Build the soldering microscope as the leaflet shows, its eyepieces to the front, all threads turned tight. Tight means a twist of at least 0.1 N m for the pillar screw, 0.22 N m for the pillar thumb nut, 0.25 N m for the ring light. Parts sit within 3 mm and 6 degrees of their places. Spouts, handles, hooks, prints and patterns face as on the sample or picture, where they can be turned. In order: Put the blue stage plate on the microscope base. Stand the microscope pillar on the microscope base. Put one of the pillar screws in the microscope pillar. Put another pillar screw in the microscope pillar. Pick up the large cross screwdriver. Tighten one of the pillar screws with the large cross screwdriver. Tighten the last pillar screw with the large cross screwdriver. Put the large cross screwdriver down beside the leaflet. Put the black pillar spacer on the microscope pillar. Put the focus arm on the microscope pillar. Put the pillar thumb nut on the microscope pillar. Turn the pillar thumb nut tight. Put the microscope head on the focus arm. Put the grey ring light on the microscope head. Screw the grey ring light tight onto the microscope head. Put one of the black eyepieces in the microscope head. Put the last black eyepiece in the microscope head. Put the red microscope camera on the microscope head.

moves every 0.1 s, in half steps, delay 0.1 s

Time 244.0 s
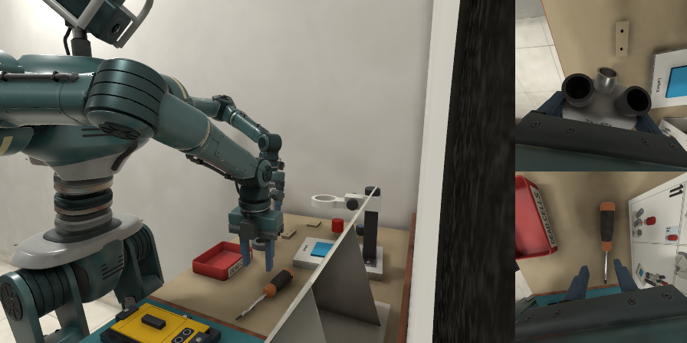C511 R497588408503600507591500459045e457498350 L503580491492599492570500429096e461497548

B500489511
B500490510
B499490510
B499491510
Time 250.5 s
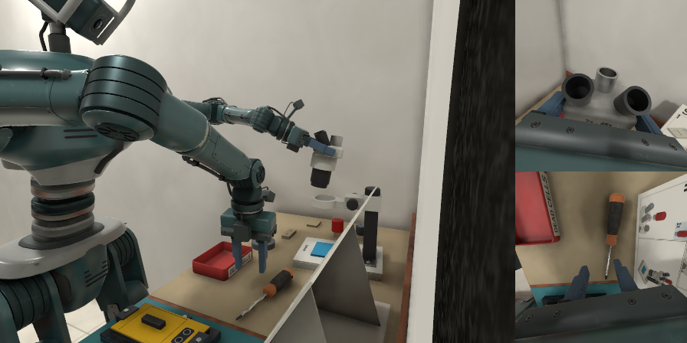C511 R493588406503600507594500467045e458498345 L551529471591541489488499401096e457501538

L492498467496522483500
L490500463498524482500
L490504461498524484500
L490508465498522486500
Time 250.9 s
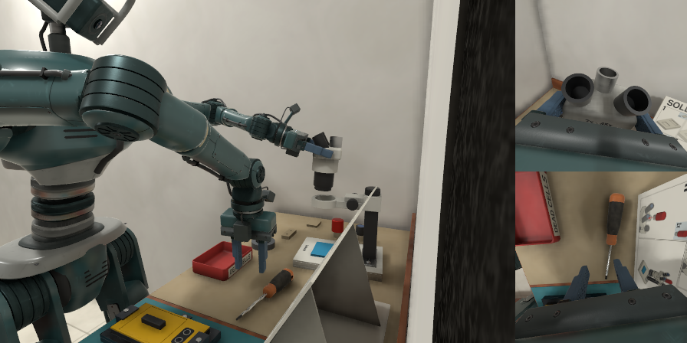C511 R493588406503600507594500467045e458498345 L550530464592530474473499404096e456501538

L493506475497516490500
L495502489
hold
hold
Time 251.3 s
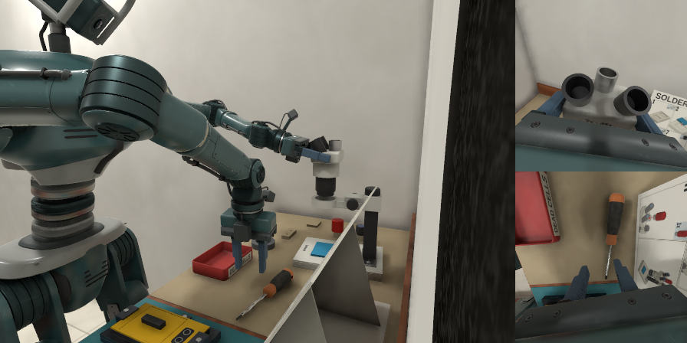C511 R493588406503600507594500467045e458498345 L549532459590524465464500407096e456502538

L498494500500500498500
hold
hold
L500506500
L500514500
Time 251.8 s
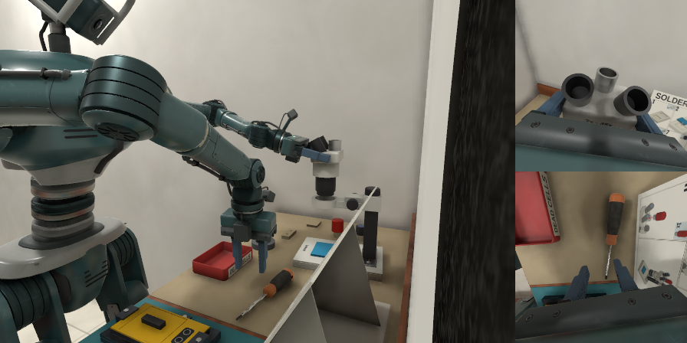C511 R493588406503600507594500467045e458498345 L549531459590524465464500407096e456502538

L498518500
L498516500
L498522500e506498499
L498526500
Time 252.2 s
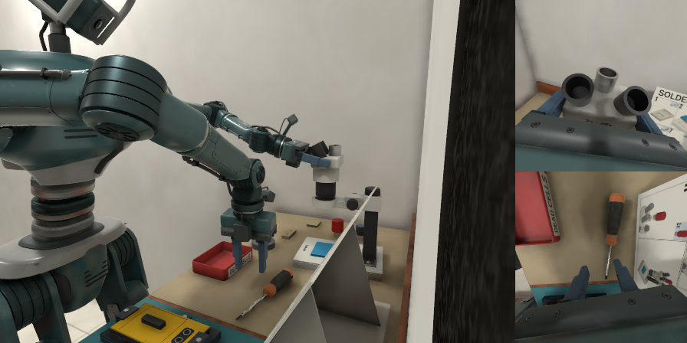C511 R493588406503600507594500467045e458498345 L549536459591524465464500407096e457503538

L500528500
L500534500
L498530500
L498528500
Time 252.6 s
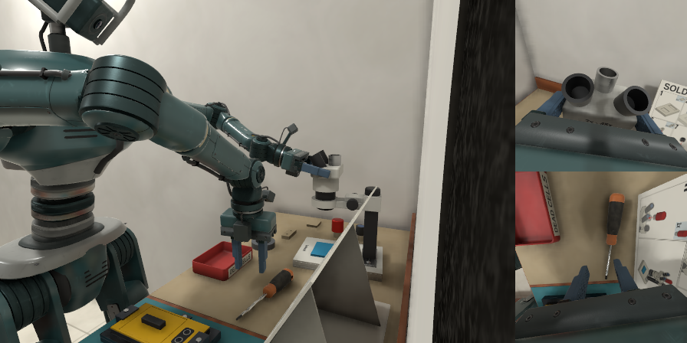C511 R493588406503600507594500467045e458498345 L549543459590524465464500407096e458504537

L498522500
L500514502
L500504500
hold
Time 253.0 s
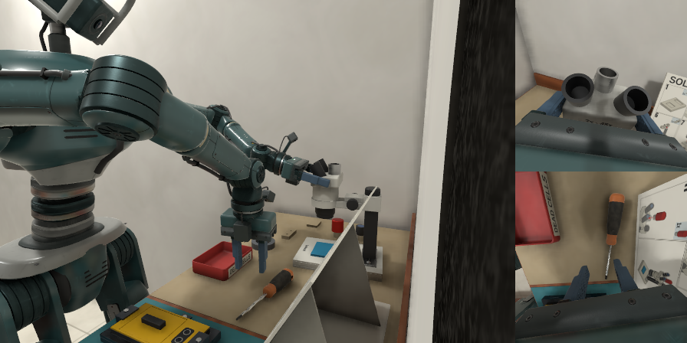C511 R493588406503600507594500467045e458498345 L549548459590524465464500407096e460506536

hold
L500502500500500500514
hold
hold
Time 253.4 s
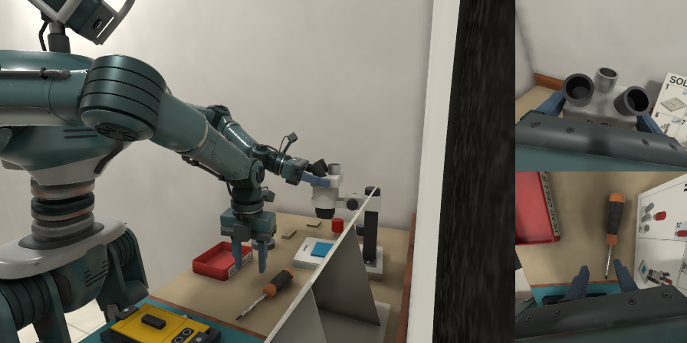C511 R493588405503600507594500467045e458498345 L549548459591524465464500407103e460506536

L498504500
hold
hold
hold
L485496506
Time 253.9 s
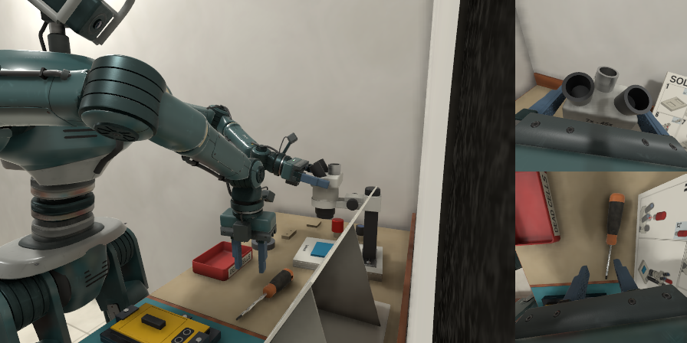C511 R493588405503600507594500467045e458498345 L549548459591524465464500407110e460506536

L468492514
L456486519
L447484520
L443484522
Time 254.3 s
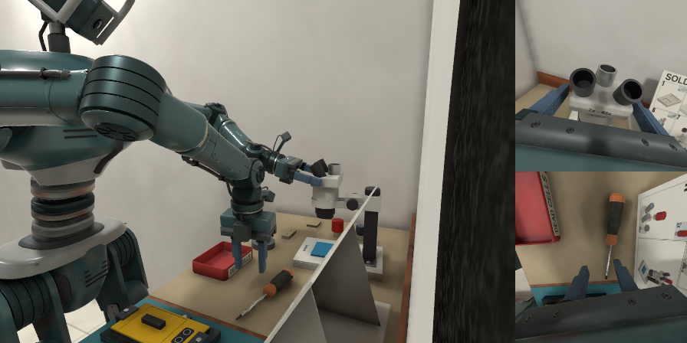C511 R493588406503600507594500467045e458498345 L543547461591524465464500407110e455504538

L443488524500500502490
L445504524505500511500
L451522523508502519500
L459540522511502525500
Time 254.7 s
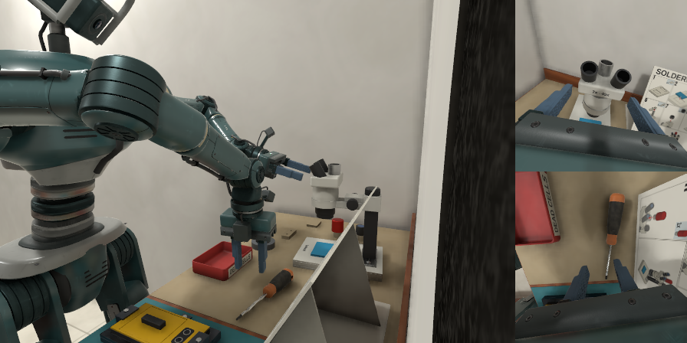C511 R493588406503600507594500467045e458498345 L531545466590527465464500407100e446497543

L465550520515502530500
L468554518516502532500
L466552518514504532500
L463554520514504532500
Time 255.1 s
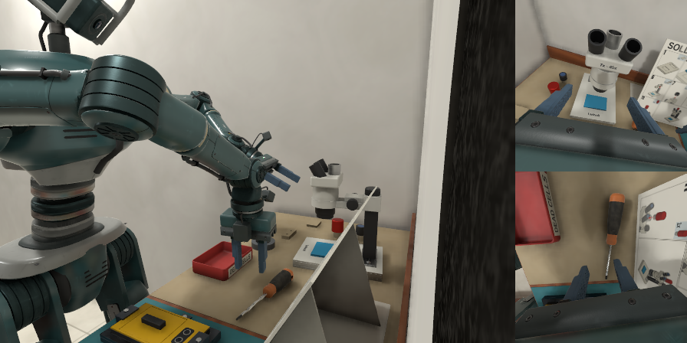C511 R493588405503600507594500467045e458498345 L523555471582548468462502407100e442493544

L465552520514504532500
L465552520514504532500
L463552520514502534500
L463552522514502534500
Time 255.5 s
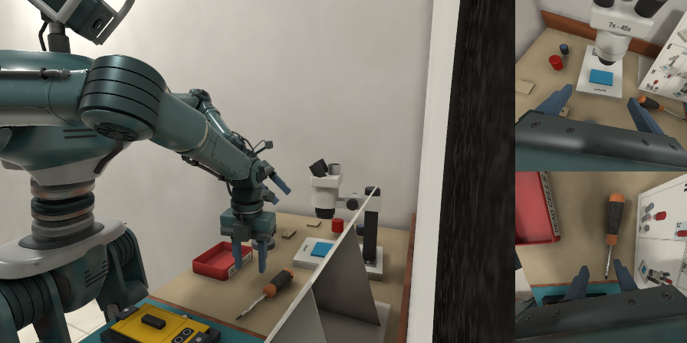C511 R493588405503600507594500467045e458498345 L516566475567569472459502409100e441491544

L463552520516504534500
L463552520514504532500
L462550520514504532500
L461552522514504532500
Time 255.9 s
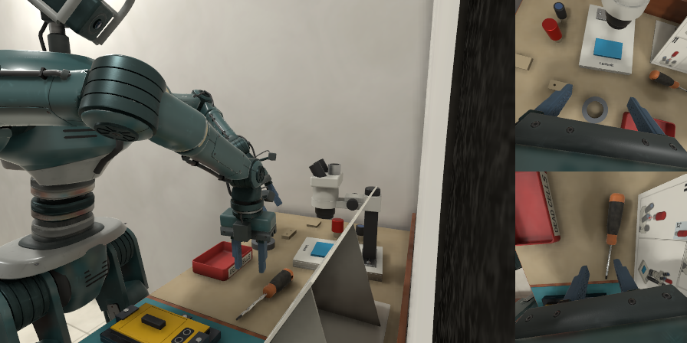C511 R493588405503600507594500467045e458498345 L508577479547586479456502410100e444493544

L463556520514504532500
L476562513509502525500
L489558507506502515500
L496538504
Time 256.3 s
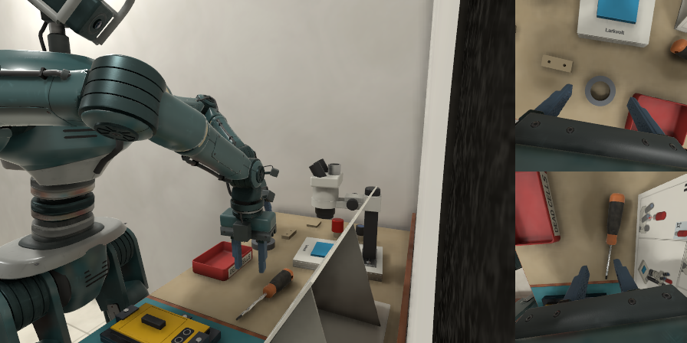C511 R493588405503600507594500467045e458498345 L501589483527595486454500411100e448498542

L498514500502500502500
hold
L500498500
L500502500500500500490
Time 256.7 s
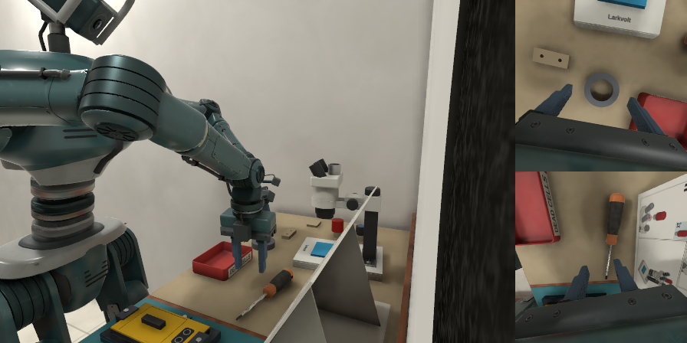C511 R493588405503600507594500467045e458498345 L501594483524596488454500411100e450501541

L502524496
L503548492
L505556493
L505548494
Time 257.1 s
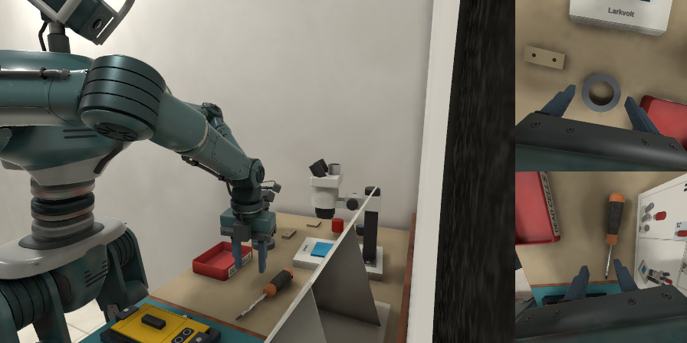C511 R493588405503600507594500467045e458498345 L501601482524596488454500411090e451504540

L502526498
hold
hold
L500500500500500500460
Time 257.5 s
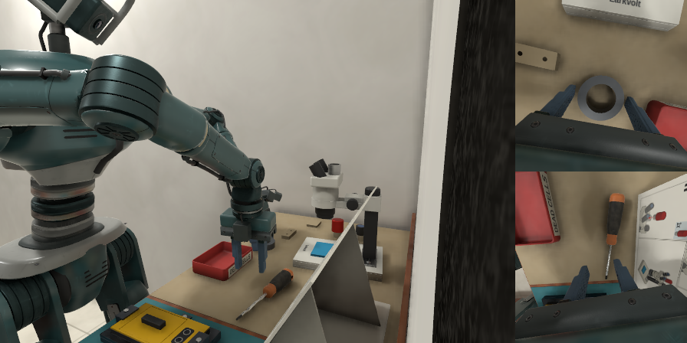C511 R493588405503600507594500467045e458498345 L502606482524596488454500411090e453509539

L500500500500500500460
L500500500500500500460
L500500500500500500460
L500500500500500500490
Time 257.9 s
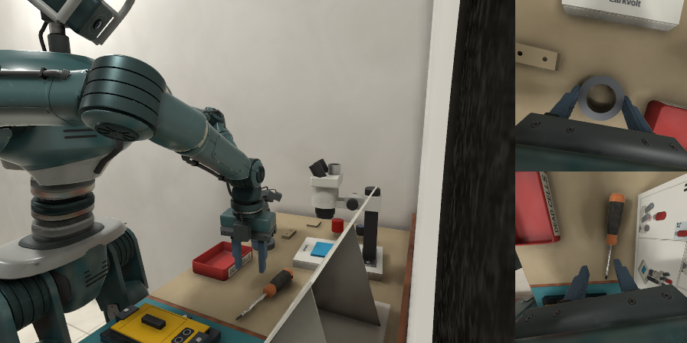C511 R493588405503600507594500467045e458498345 L502606482524596488453500411073e453509539

L500500500500500500490
L500500500500500500490
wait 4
R483496476 L500488500
R467490450 L500474498
R455486432 L505450491
R450484428 L506430479
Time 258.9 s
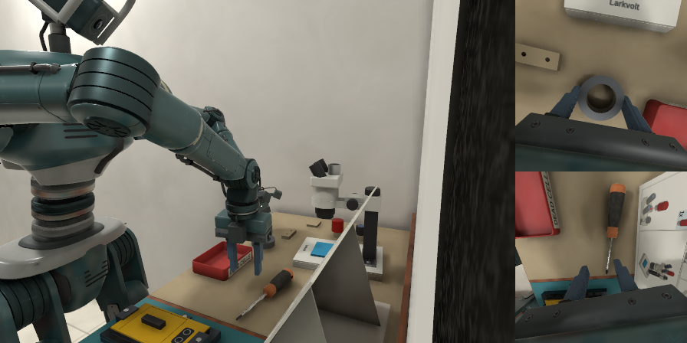C511 R490587401503600507594500467045e456496339 L502603482524596488454500411072e453507539

R450484426 L503422458
R450486428 L491428439
R450486426e459470435 L466458424e524516487
R450486428 L443490417
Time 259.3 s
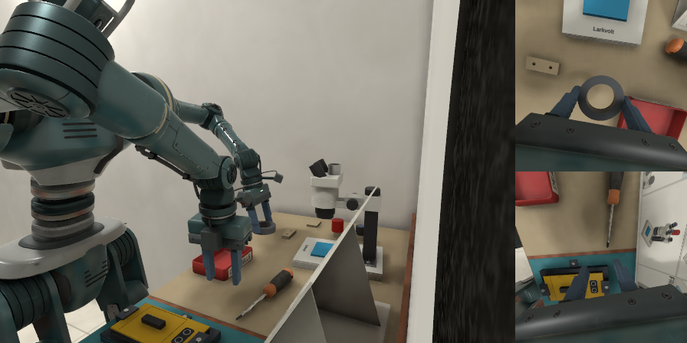C511 R479583385503600507594500466045e449490323 L502588474524596488454500411072e453505540

R457488439498500500500 L429508413
R467492452 L427512413500502502500
R481496472 L430510411
L436506412
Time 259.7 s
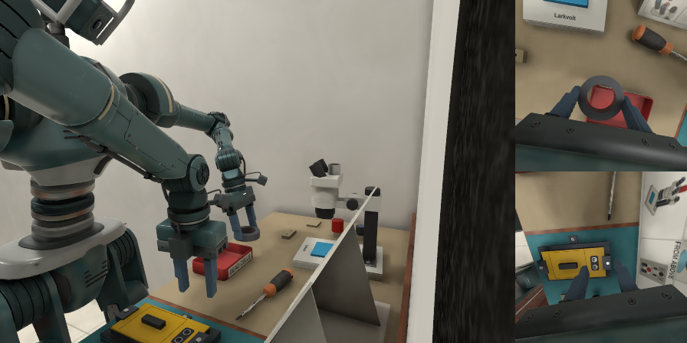C511 R469581372503600507594499466045e441485312 L488588456524596488453501412072e460515533

L440502411
L444496405
L451490400e545574392
L458484396e542566380
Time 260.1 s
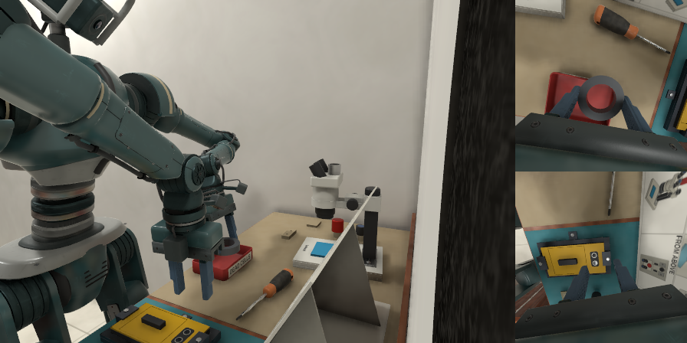C511 R469581371503600507594500466045e440485311 L475588436524596488453500412072e469532518

R500500500 L465480397e534554375
L468476396e527546372
L472474396e519534371
L471476400e508524376
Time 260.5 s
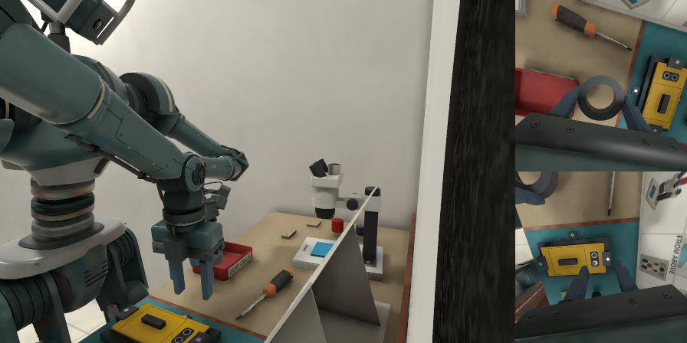C511 R469581371503600507594500466045e440485311 L467584414523596488453500412072e477544491

L477480417e508506398
L481486439e515486425
L491492469e515482459
L497496490
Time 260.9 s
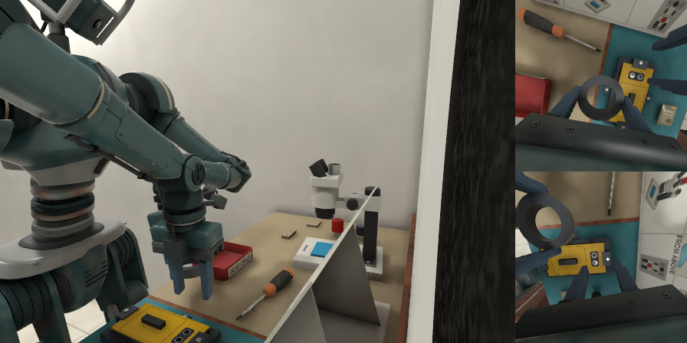C511 R469581371503600507594500466045e440485311 L462580396523596488453500412072e480546469

hold
L500500500
L500500500500500498500
B501503500
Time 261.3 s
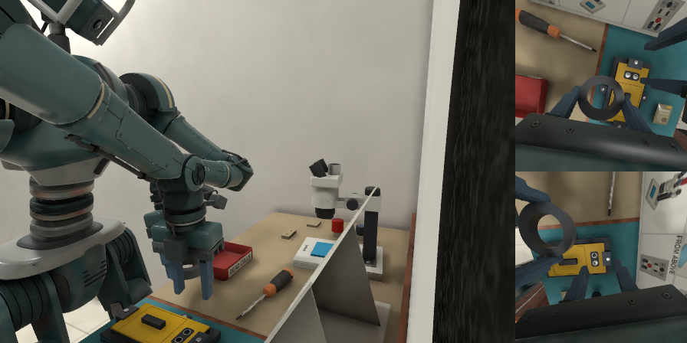C511 R469581371503600507594500466045e440485311 L461579395523596487453500412072e481545468

L500500500 B501508500
B502514500
B503519500
B505524501
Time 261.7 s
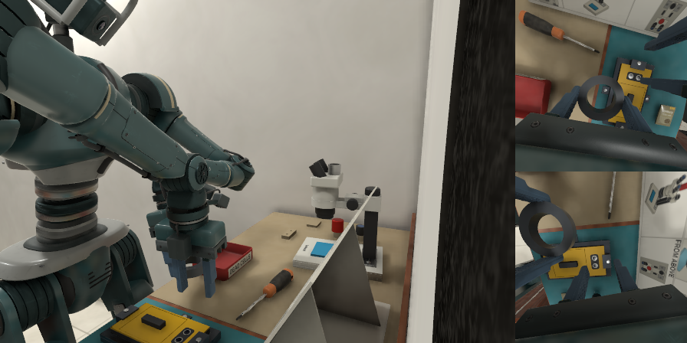C511 R470581374503600507594500466045e441485314 L463580397524596488453500412072e482545470

B505529501
B506532500
B506535500
B506536501
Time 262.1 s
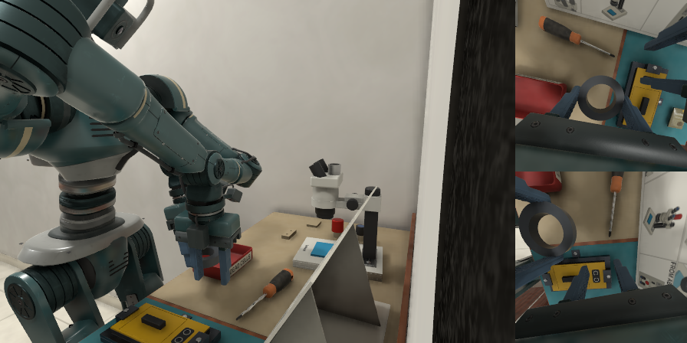C511 R476581384503600507594500466045e447485324 L469580408524596488453500412072e488545481

B506537501
B506536500
B506534500
B506533501
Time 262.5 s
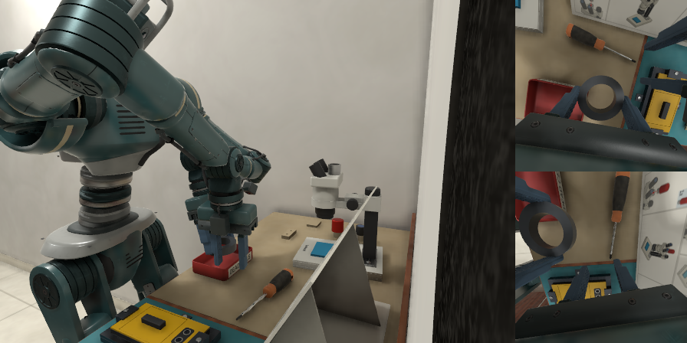C511 R484581398503600507594500467045e455485338 L476580422524596488453500411072e495545495

B506530501
B505526500
B504521500
B502516500
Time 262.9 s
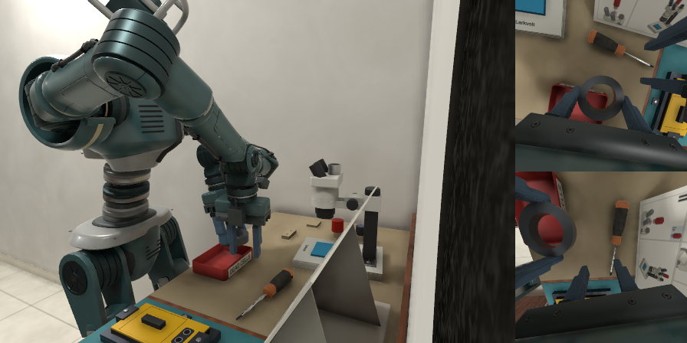C511 R490581410503600507594500467045e462485350 L483580434524596487454500411072e502545506

B501510500
B501504500
hold
hold
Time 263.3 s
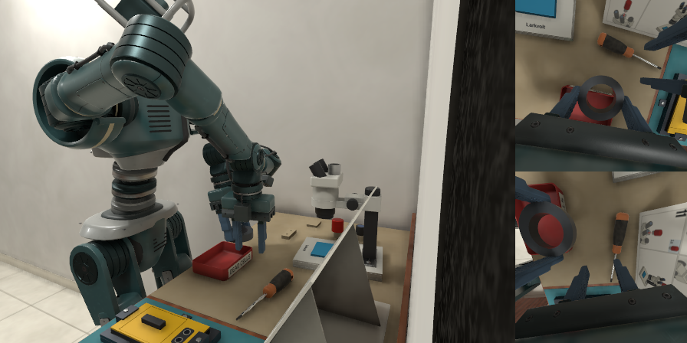C511 R493581415503600507594500467045e464485354 L485580438524596487454500411072e504545511

hold
hold
hold
hold
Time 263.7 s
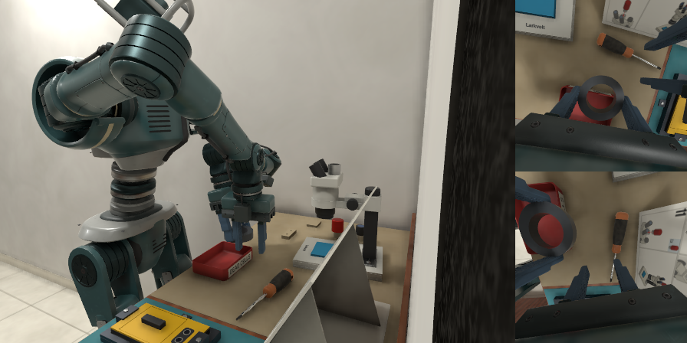C511 R493581414503600507594500467045e464485354 L485580438524596488454500411072e504545510

R501472492507504495540 L519476492491504505500
R500442484513506490540 L540454485481508510500
R501416476518510486540 L553440480474510513500
R501404474520512484540 L555436478474512513500
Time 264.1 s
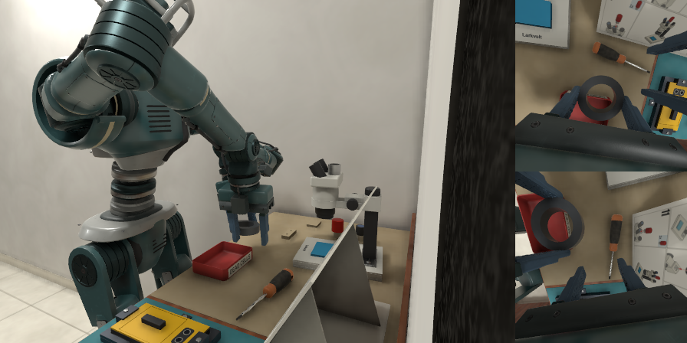C511 R493573412508599513593497464063e459482349 L490573436519596478450490414072e506543514

R503396472522512483533e402468442 L557432477472512513500
R501396472522512481500e397478448 L557432477472512513500
R501396472522512483500e399488456 L557432479472510513500
R501396472524512483500e398498462 L559430479472510513500
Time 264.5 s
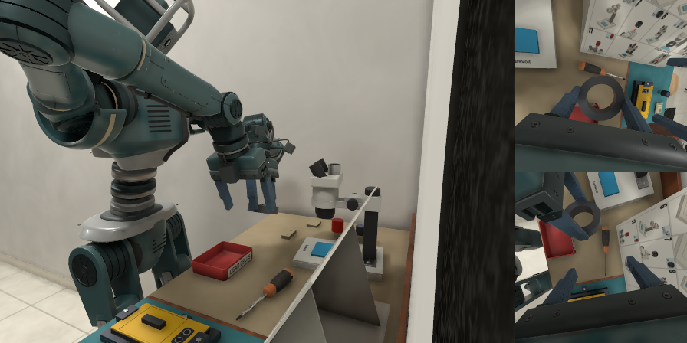C511 R493551406523593527589491454095e439476337 L502559431507591458445469423072e509537523

R502396470524512483500 L559432479472512513500
R501396472522512483500 L557432479472512513500
R507400479522512483500 L549440482476510511500
R515416492524512483500 L540450487481506510500
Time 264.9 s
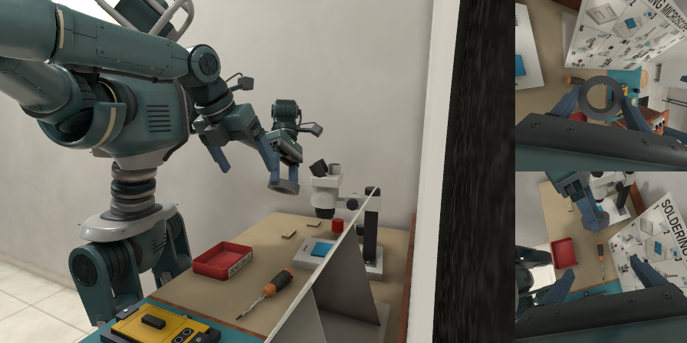C511 R493528400538583540583489445100e418478330 L515544427494580441443449436072e510533527

R537462525524512485500 L523472493489504505500
R560508557522510486500e553486510
R570540575517506490500e584480518
R568548573515506492500
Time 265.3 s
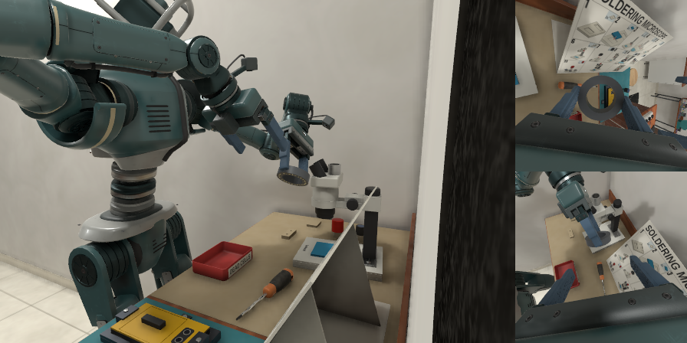C511 R502522407550571549577489437100e417478330 L518539425490576436443443441072e511532526

R553548561511504493500
R539544545
R523528527502500498500
hold
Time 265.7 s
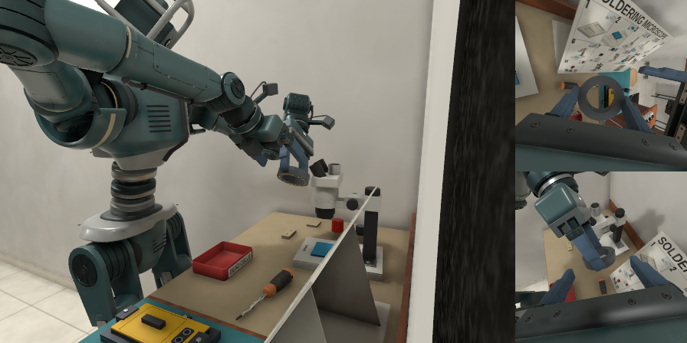C511 R513532419553566552575491435100e434477335 L518539425490576436443443441072e511532526

hold
hold
hold
R509516511
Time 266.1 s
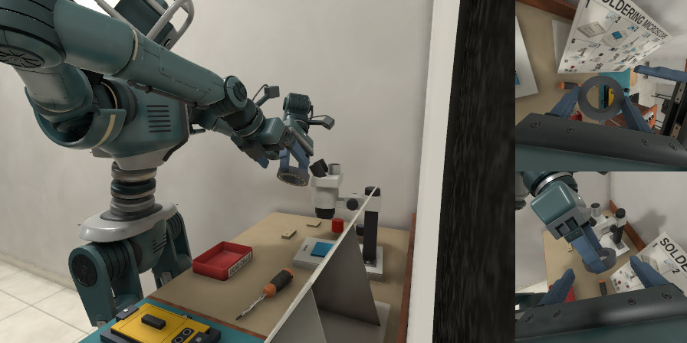C511 R513532419554566552575491435100e436477336 L518539425490576436443443441072e511532526

R517532524502500498490
R521536529
R521532527
R521528525e536516516
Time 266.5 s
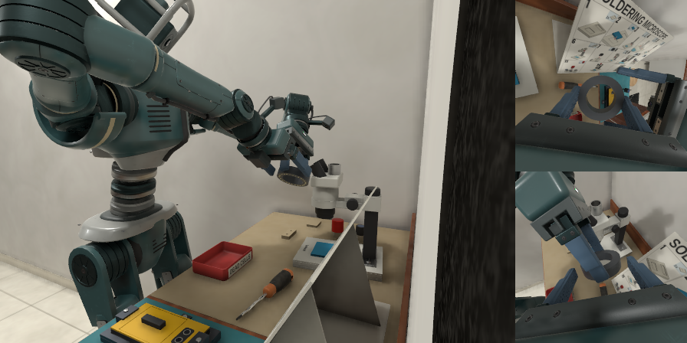C511 R517538424554565553575491435090e442480338 L519539426490576436443443441072e511532526

R520524520e532510518
R513514512
hold
L500498498
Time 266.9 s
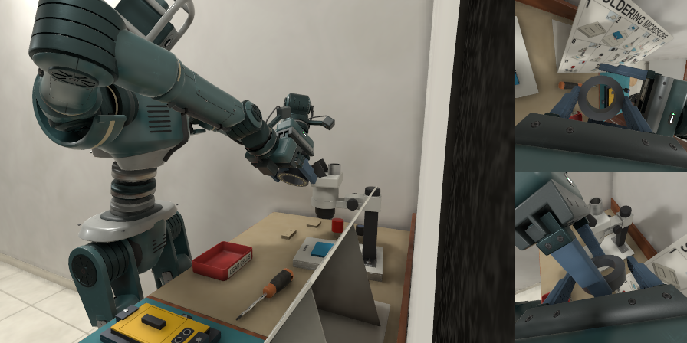C511 R520542427554565553575491435090e448482341 L519539426490576436443443441072e511532526

R500500500500502500460
R500500500500500500460
R500500500500500500460
hold
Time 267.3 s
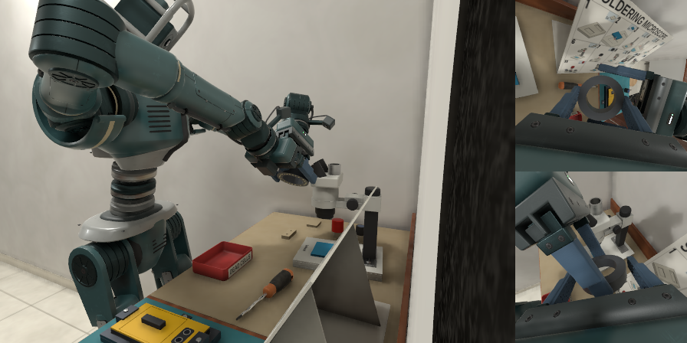C511 R520542427554565553575491435090e448483341 L519539425490576436443443441072e511532526

hold
R500500500500500500460
R500500500500500500460
R498500502500500500490
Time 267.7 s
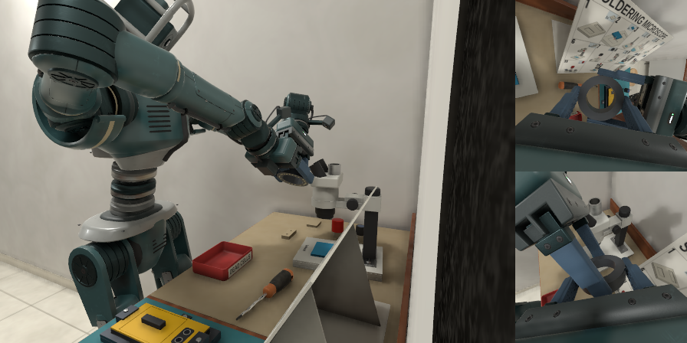C511 R520542427554565553575491434073e448483341 L518539425490576436443443441072e511532526

R498500502500500500490
R498500502500500500490
hold
hold
R500500500
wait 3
L500500500498498500514
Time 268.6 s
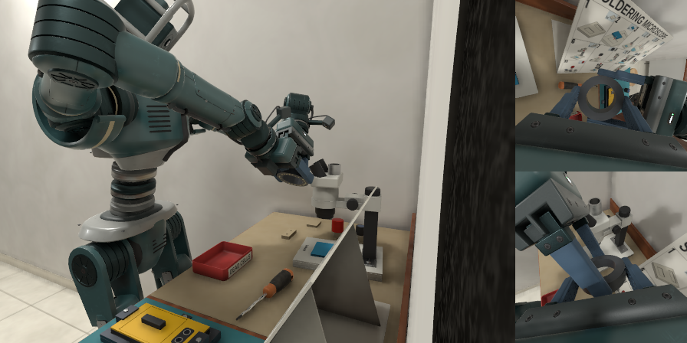C511 R520542427554565553575491434073e448483341 L518539425489576436443443441072e511532526

hold
L500500500500500500500
hold
hold
